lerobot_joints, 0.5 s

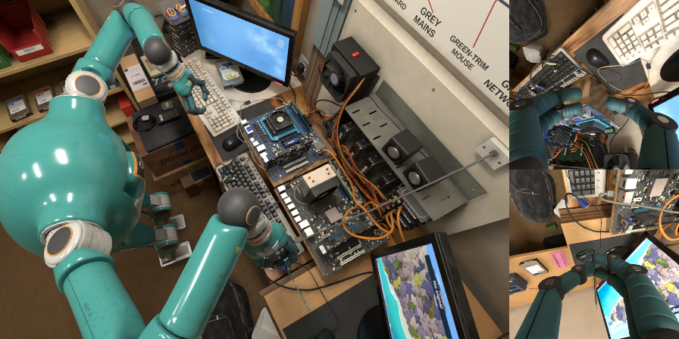R joints 129 87 -80 107 87 -104 31, 512 -366 1128, 32 -35 -88, 94 26 24, 0, tips 0 -7 144, 12 7 146, -12 7 145. L joints 78 86 -30 141 90 -85 -39, 407 201 1011, 40 -19 -90, 42 91 0, 30, tips 0 24 130, 12 -23 131, -12 -23 131. Torso joints 423. Base. Camera 425 -414 1776, 11 40 -91, 97 -23 2
{"right_j1.pos": 128.6, "right_j2.pos": 87.4, "right_j3.pos": -80.2, "right_j4.pos": 106.8, "right_j5.pos": 86.8, "right_j6.pos": -103.8, "right_j7.pos": 30.8, "right_grip.pos": 0, "right_thumb_x.pos": 0.0, "right_thumb_y.pos": -6.9, "right_thumb_z.pos": 143.7, "right_index_x.pos": 11.5, "right_index_y.pos": 6.8, "right_index_z.pos": 145.6, "right_middle_x.pos": -11.5, "right_middle_y.pos": 7.0, "right_middle_z.pos": 145.3, "left_j1.pos": 78.3, "left_j2.pos": 86.5, "left_j3.pos": -30.4, "left_j4.pos": 140.9, "left_j5.pos": 90.1, "left_j6.pos": -84.6, "left_j7.pos": -38.6, "left_grip.pos": 24, "left_thumb_x.pos": 0.0, "left_thumb_y.pos": 24.2, "left_thumb_z.pos": 129.7, "left_index_x.pos": 11.5, "left_index_y.pos": -23.0, "left_index_z.pos": 131.0, "left_middle_x.pos": -11.5, "left_middle_y.pos": -23.0, "left_middle_z.pos": 131.0, "t1.pos": 423.2, "forward.pos": 0.0, "left.pos": 0.0, "turn_left.pos": 0.0}

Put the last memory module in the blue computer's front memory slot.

{"right_j1.pos": 128.6, "right_j2.pos": 87.3, "right_j3.pos": -80.3, "right_j4.pos": 107.1, "right_j5.pos": 86.4, "right_j6.pos": -103.9, "right_j7.pos": 30.9, "right_grip.pos": 0, "right_thumb_x.pos": 0.0, "right_thumb_y.pos": 27.1, "right_thumb_z.pos": 118.6, "right_index_x.pos": 11.5, "right_index_y.pos": -22.5, "right_index_z.pos": 127.5, "right_middle_x.pos": -11.5, "right_middle_y.pos": -22.3, "right_middle_z.pos": 127.1, "left_j1.pos": 78.3, "left_j2.pos": 86.5, "left_j3.pos": -30.4, "left_j4.pos": 141.0, "left_j5.pos": 90.1, "left_j6.pos": -84.6, "left_j7.pos": -38.6, "left_grip.pos": 24, "left_thumb_x.pos": 0.0, "left_thumb_y.pos": 24.2, "left_thumb_z.pos": 128.9, "left_index_x.pos": 11.5, "left_index_y.pos": -22.5, "left_index_z.pos": 130.9, "left_middle_x.pos": -11.5, "left_middle_y.pos": -22.5, "left_middle_z.pos": 130.9, "t1.pos": 423.2, "forward.pos": 0.0, "left.pos": 0.0, "turn_left.pos": 12.0}
